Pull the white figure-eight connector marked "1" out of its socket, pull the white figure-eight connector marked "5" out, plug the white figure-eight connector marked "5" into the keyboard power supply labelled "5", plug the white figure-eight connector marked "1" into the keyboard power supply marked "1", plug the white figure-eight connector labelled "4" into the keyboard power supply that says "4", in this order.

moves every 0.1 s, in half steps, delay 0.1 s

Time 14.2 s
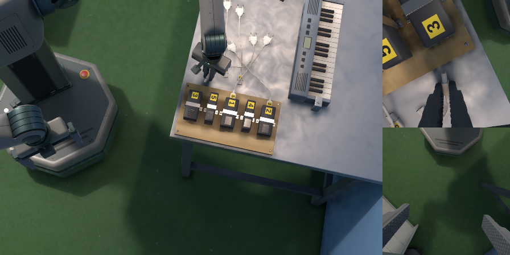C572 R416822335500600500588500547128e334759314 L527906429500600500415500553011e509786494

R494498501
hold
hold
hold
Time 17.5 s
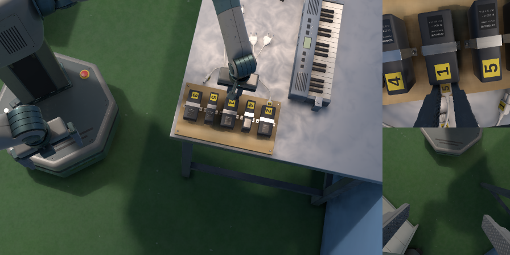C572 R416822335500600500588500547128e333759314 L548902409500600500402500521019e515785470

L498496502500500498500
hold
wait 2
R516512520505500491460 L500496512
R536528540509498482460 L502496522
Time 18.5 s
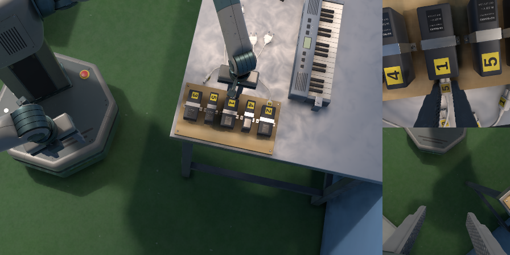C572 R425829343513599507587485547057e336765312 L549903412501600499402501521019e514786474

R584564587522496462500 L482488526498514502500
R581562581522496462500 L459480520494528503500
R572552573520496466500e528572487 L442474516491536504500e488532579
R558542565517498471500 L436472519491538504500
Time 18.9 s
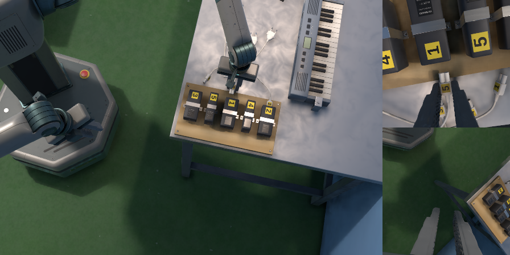C572 R440840359533592520580462546025e341778309 L547901417500600498404500528019e513787483

R551534556514498475500 L436474519491540506500e484524568
R550536554512498476500 L434472518489542506500e481484544
R559542557515498473500 L425466522487548508500e477444529
R565548566517498471500 L417462525487554508500e473434529
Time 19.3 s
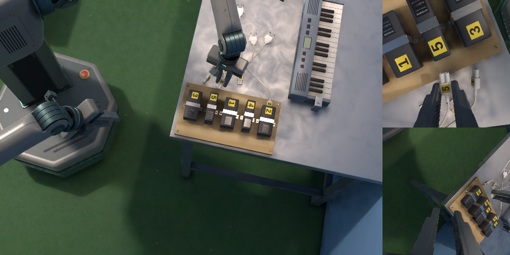C572 R451848369547584528572445543025e345787307 L537897420496600492414501550019e510791496

R573554576518496466500 L413462528487554508500
R578558584520496464500 L419466527487552508500
R583562587522496462500 L435472522489542506500
R584562587522498462500 L452478515491530506500
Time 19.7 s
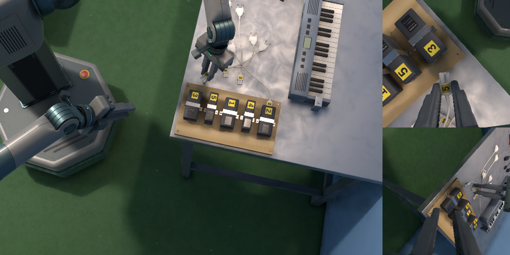C572 R464857381560570537560429537025e353802308 L523891424489598486433503575019e505779501

R584562587521498460500 L471488507494516503500
R584560587521498460500 L485494505498508502500
R584560587520496462500 L494496503
R584560585520498464500
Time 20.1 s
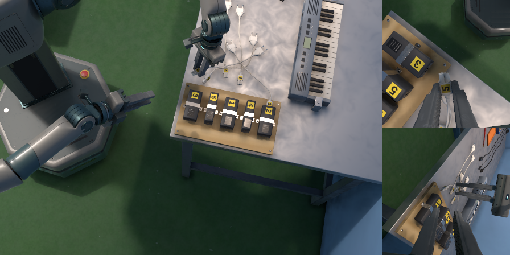C572 R479868396573550547541413528025e361830314 L517889426484597484444505583019e502776504

R586556582516498467500
R585552578515500471500
R584542570511500480500
R580534563506500487500
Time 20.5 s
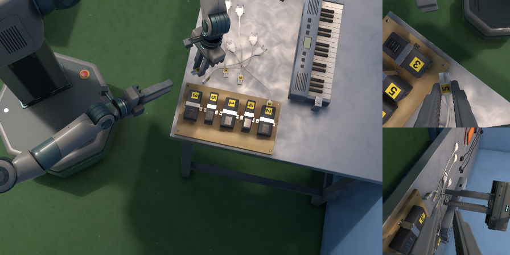C572 R494878410580529553522404519025e369854329 L517888426484597484445504583019e502776504

R566524549
R549516534501502496500
R527508517
hold
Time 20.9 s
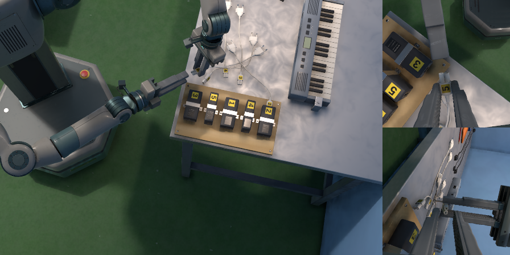C572 R507883420581522554516403516025e378857341 L517889426484597484445504583019e502777504

hold
hold
L498498500
hold
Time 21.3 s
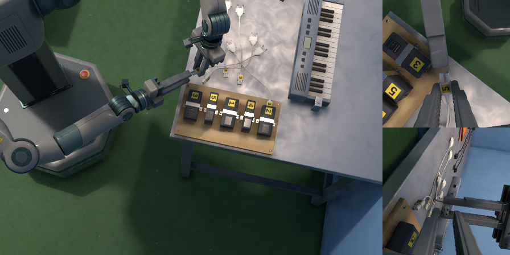C572 R508884421582522553516403515025e380857343 L517888426484597484444504583019e502777504

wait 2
R494494503
L498498498
hold
R496498501
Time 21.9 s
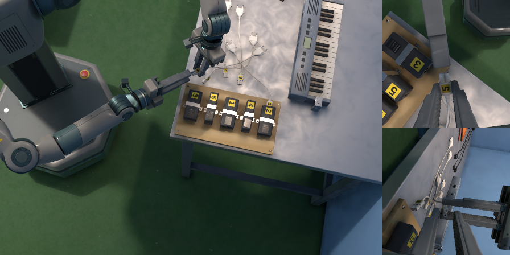C572 R508884421582522553516403515025e379858343 L517889426484597484444504583019e503777504

L498496500
hold
hold
hold
R509502506 L496496503505498493500
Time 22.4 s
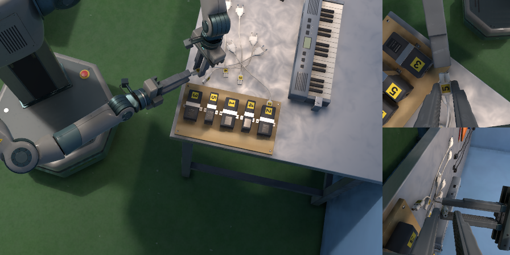C572 R508884421582522553516403515025e379858343 L517889426484597484444504583019e503777504

R521506513 L496496503508498488500
R524506518 L496496501508498488500
R521506517
R512502512
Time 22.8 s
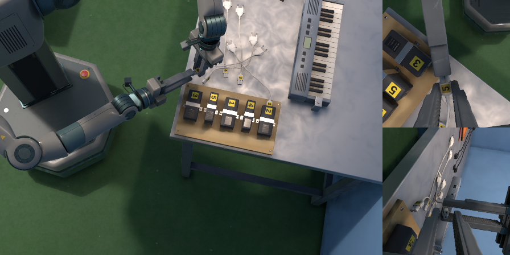C572 R511885422582522553516403515025e382856345 L517888426489599488444504583019e503775502

R505500507500500500476
hold
R498498502
hold
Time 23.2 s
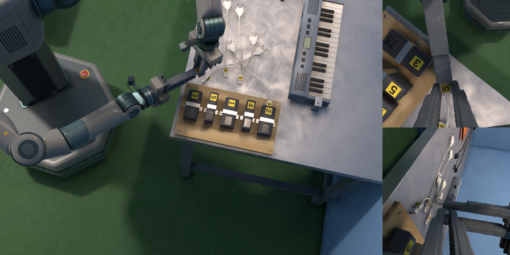C572 R513885424582522554516403515007e384855347 L517888426490599488444504583019e503774502

L498498500500500500516
hold
hold
hold
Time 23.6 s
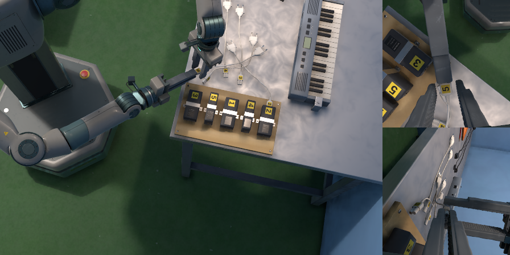C572 R513886424582522554516403515007e385855347 L517888426490599488444504583035e503774502

R496496501505502505500
R496496501532510523500 L498498502496502503500
R496496501567518545500 L498498502494502509500
R496496503594526560500 L499498504490502512500
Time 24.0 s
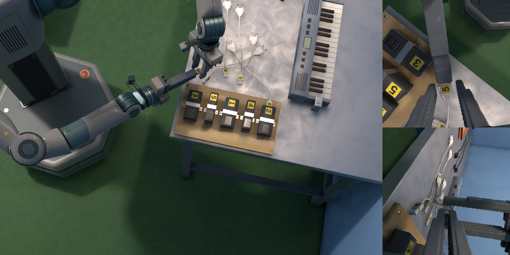C572 R513885424582523553521403510007e384855347 L517888426489599488444504583035e503775502

R498498502606530569500e488546522 L498498502488502514500
R496496503610530572500 L498498502488502514500
R496496501608530570500 L498498500491500516500
R496496501601528565500e486552533 L498498500490500514500
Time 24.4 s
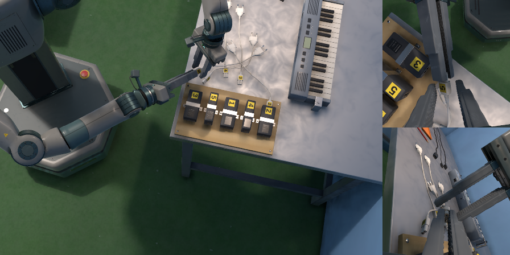C572 R513885424581523553552430451007e382863351 L517889426481597482445505583035e502778506

R496498501587526558500e493526519 L498498500492502512500
R498496500562518540500 L500498502493502507500
R496496501537510524500 L498498500497500505465
R496498501518504511500
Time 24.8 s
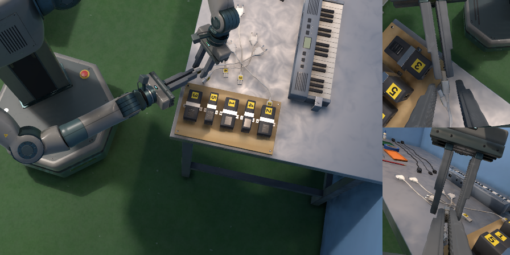C572 R513885424582523553557487419007e380870355 L517889426474594477445505583035e502781508

hold
hold
hold
hold
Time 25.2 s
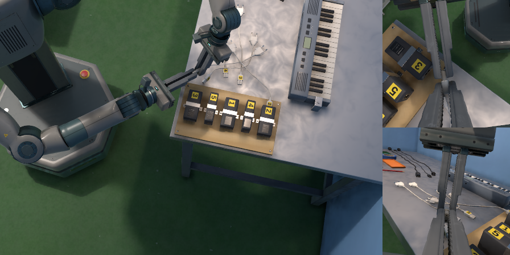C572 R513885424581522554556496417007e380870355 L517889426473593477444504583011e503782508

R496496501500502500517
hold
hold
hold
R487494494
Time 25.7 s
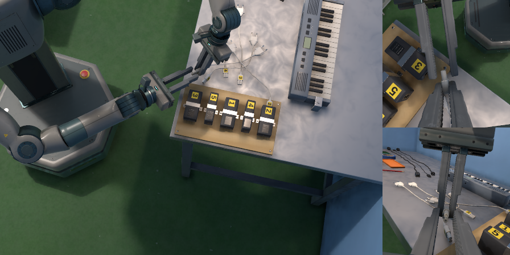C572 R513885424582522553555496417024e379871355 L517889426473593477444504583011e503782508

R466488482
R444480469 L502500500502492500500
R425472465 L509502496508474497500
R425470469 L521506492513450494500
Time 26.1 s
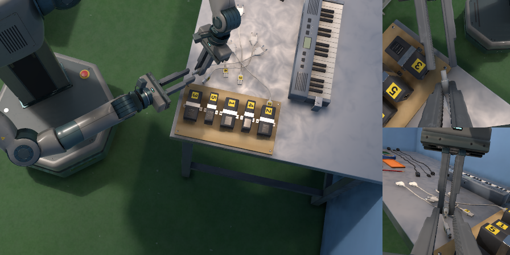C572 R509884421582523553555496417024e375873352 L517889426473593477443504582011e503782508

R437476479 L532508488519430491500
R459482489 L540512487522418488500e511460447
R477490496 L546516486524412488500e515456426
L550528483520422488500
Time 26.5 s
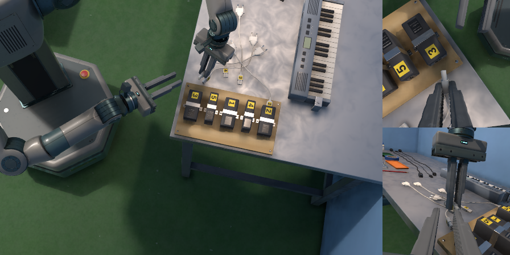C572 R498880416582523553555496416024e366878347 L523891425485597479418500557011e503777503

L551544481513444492500
L545546478507470495500
R498498502 L526538475502486498500
L512520478
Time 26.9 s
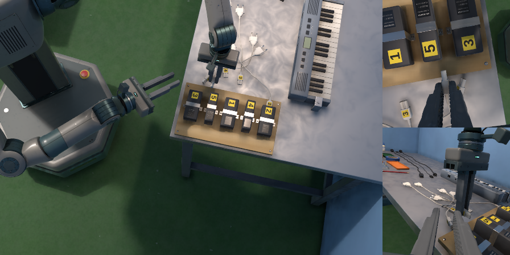C572 R497880416582522553555496417024e365878346 L531898421497599486403500523011e508776491

hold
L497500494
hold
hold
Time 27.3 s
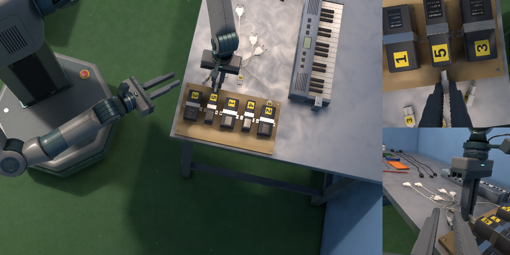C572 R497880416582522553555496417024e365878346 L533900418498599486402501521011e509779489

hold
L497496496
L495494493500502500500
L494494491
L494496491
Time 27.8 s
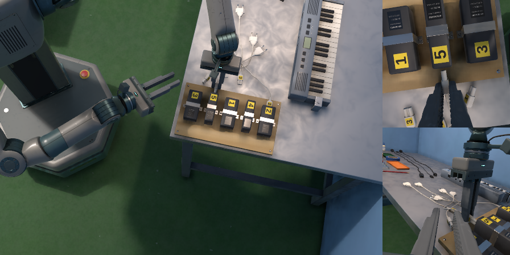C572 R497880416582522553555496417024e365878346 L533901417498599486402501521011e510779488

L496498491
L497498492
hold
hold
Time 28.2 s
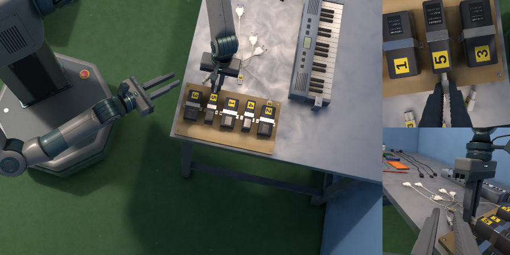C572 R497880416582522553555496417024e365878346 L533901416497599486402500522011e510780487

L498496498
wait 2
L494496491
L493496483
L492496475
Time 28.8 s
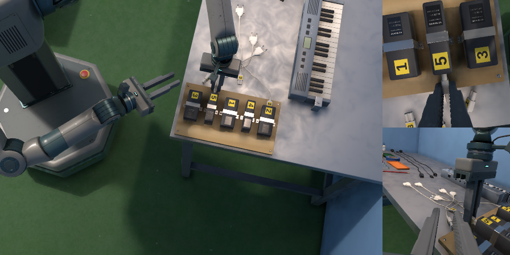C572 R497880416582522553555496417024e365878346 L533900415497599486402500522011e510780486

L491496473
L491496473
L491496471
L491496473
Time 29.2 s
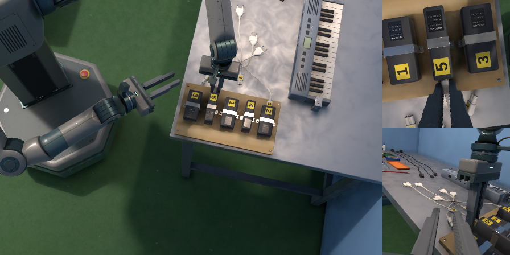C572 R497880417582523553555496417024e365878346 L532900413498599488402500521011e511779483

hold
L495496485
L497496492
L498496498
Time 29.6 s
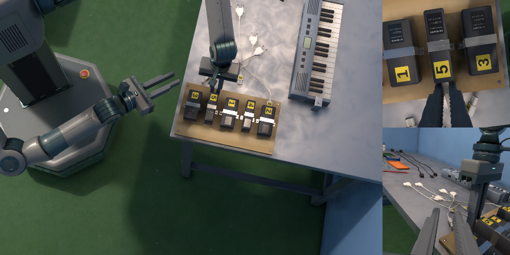C572 R497880417582523553555496417024e365878346 L532900413498599489402500522011e511779481

L499496504
L499496506496500501500
hold
hold
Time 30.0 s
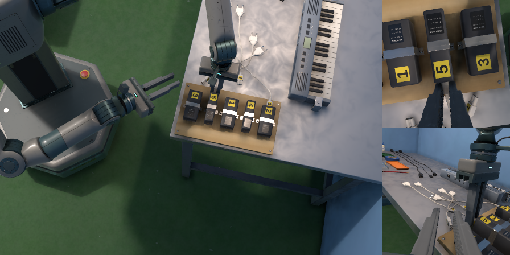C572 R497880415582522553555496417024e365878346 L532901413497599487402500522011e511779483

hold
Re507488495
hold
hold
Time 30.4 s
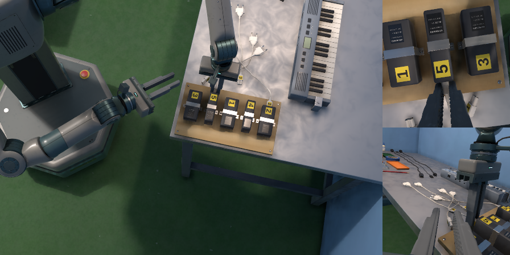C572 R497880416582522553555496417024e365878346 L532901413497599486402500522011e511780485

hold
L496496503500500500500
hold
R496498499 L496496501
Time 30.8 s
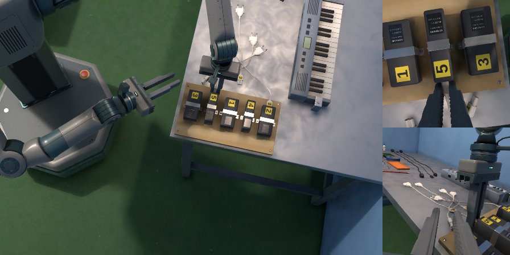C572 R497880416582522553555496417024e366877346 L532901413497599486402500522011e511780485

hold
hold
L496496503
R498496500
hold
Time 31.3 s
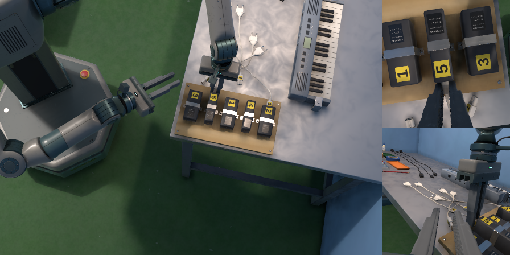C572 R497880416582522553555496417024e365877345 L532901413497599486402500522011e511780485

L496496503500500500520
hold
hold
R496498501 L498498500
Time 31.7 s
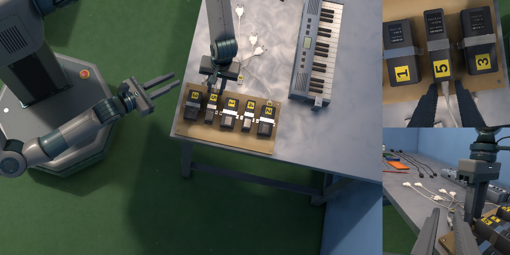C572 R497880416582522553555496417024e366877345 L532900413497599486402500522031e511780485

L498494502
L499474506
L497456517502506498495
L487456539507526495500
L476470559515546493500
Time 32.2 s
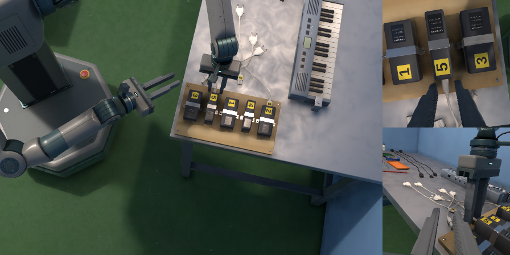C572 R497880416582522553555496417024e365877345 L532897414497599486403500523026e510779487

L469492566519556493500
L471506564519554493500
L477510551513544494500
L482508536509532496500
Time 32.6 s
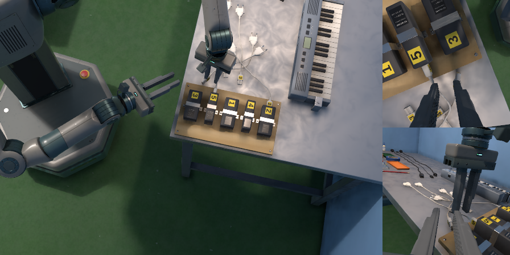C572 R497880416582522553555496417024e365877345 L528895424499600496413501550026e507774490

L489504520506518499500
L494500509
hold
hold
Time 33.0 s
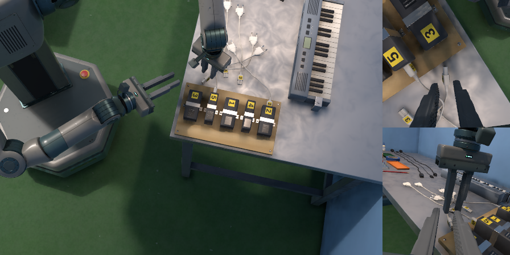C572 R497880416582522553555496417024e366877345 L526896428500600500421500562026e507773490

L496514499500506500500
L496530499500512500500e514526487
L496542499500512500500e516532487
L498544498500508498500e516536489
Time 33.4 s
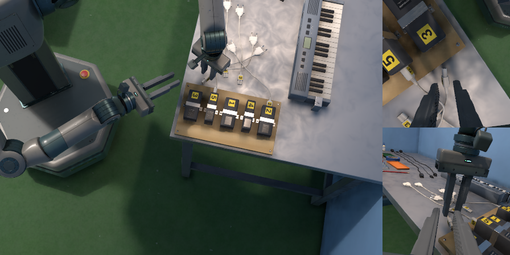C572 R497880416582522553555496417024e365877345 L526900428500600500424499565026e508775489

L498536498500504498500
L498526500
L496514501
L496508501
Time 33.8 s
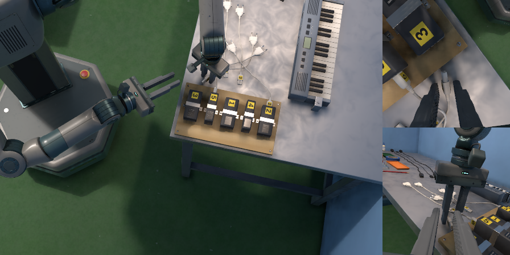C572 R497880416582522553555496417024e365877345 L526906428500600501426500567026e510779488

hold
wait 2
L498496502500500500474
hold
hold
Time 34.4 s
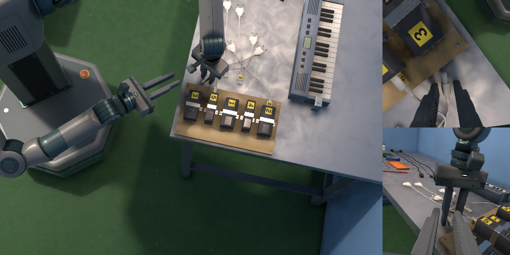C572 R497880416582522553555496417024e365877345 L526907428500600500426500567026e510781488

L496498501
hold
hold
hold
hold
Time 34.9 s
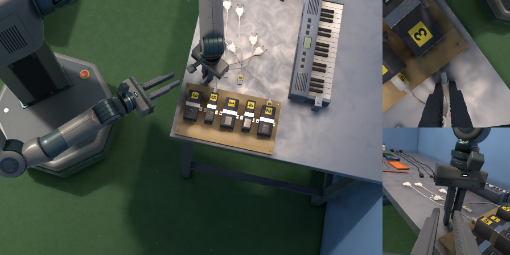C572 R497880416582522553555496417024e365877345 L526907428500600500426500567011e510781488

hold
hold
L498474500
R500498502 L496452501498502500500
R513506506 L486426499493510505500
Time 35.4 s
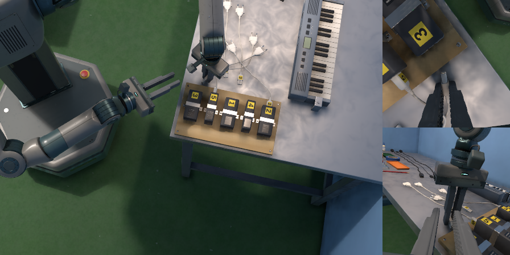C572 R497880416582522553555496417024e365877345 L526905428500600500426500567011e510780488

R528512509 L473416499488518510500
R542518517 L460426495480528516500
R547518522 L454444494477534520500
R540516521 L458466493479530518500
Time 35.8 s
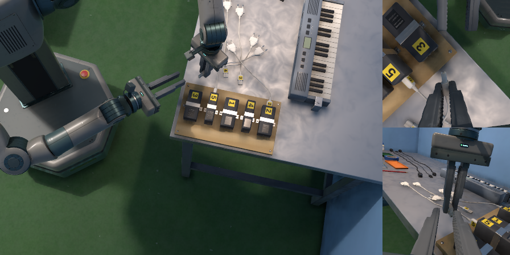C572 R503882418582522553555496417024e369875347 L521892427494599492434502575011e505773495

R529508517 L469478495484522515500
R516502509 L481486497491514508500
L489492498
hold
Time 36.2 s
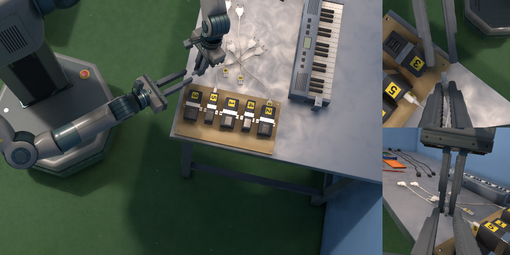C572 R508884421582522553555496417024e375873351 L517889426484598485445504583011e503775502

hold
hold
R508500509500498498500 L498498502500500502500
R517504515501498496500 L498498500498500502500
R524504518 L498498500498500502500
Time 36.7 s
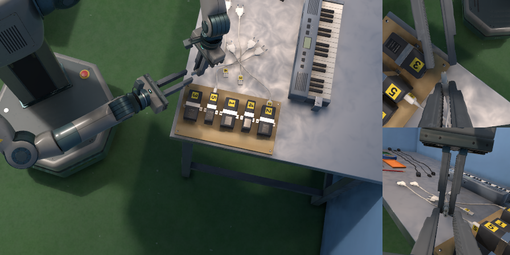C572 R509884421582522553555496417024e375872351 L517889426484597485445504583011e503775503

R521504517
R512500512
R504498509500500500476
hold
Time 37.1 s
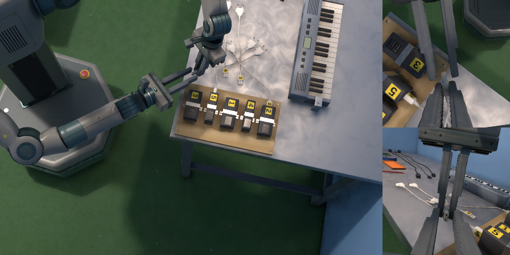C572 R513885424582521554556496417024e379870354 L517889426483597484445504583011e503776503

R498498502
hold
L496498501500500500524
hold
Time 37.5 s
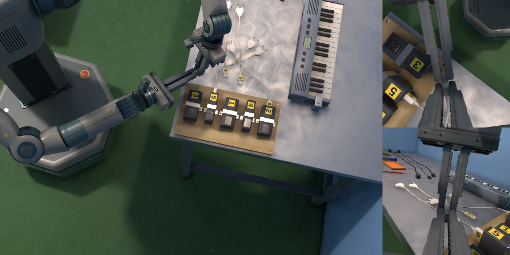C572 R513885424582521554556496417007e379869354 L517889426483597484445504583011e503776503

hold
R496496501
R496496501493500497500
R496496501466492478500 L498496500498500502500
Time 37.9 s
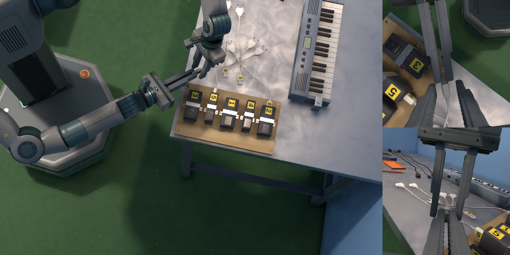C572 R513886424581521554556496417007e380869354 L516889426483597484445504583035e503776503

R496496501433484455500e521444470 L498496500497500505500
R496496501408476437500 L500496502495500507500
R494498501394472429500 L500498502493500507500
R494496503389470426500 L500498502493500507500
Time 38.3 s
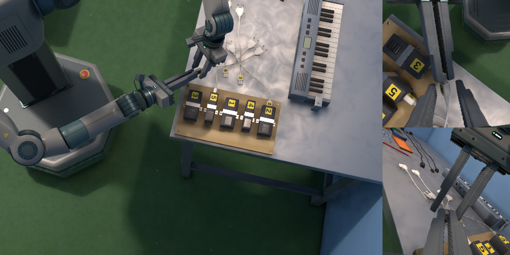C572 R514885424582521553556450434007e382863350 L517889426480596482445503583035e503777504

R492496503390472428500 L498498502493500507500
R494496503399474433500 L498496502495500507500
R494498503410478441500 L498496502497500507500
R496496503438484458500 L498496500499500504500
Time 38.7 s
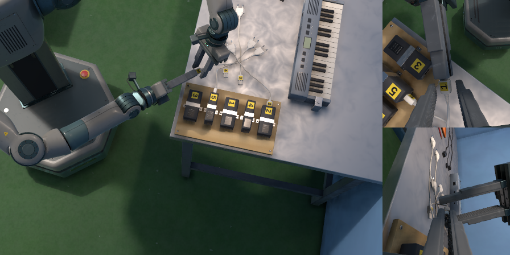C572 R513885424582521554530405491007e384856348 L517889426475595479445504583035e503779506

R496498503463490476500 L496498501498500502465
hold
R496498501493498497500
hold
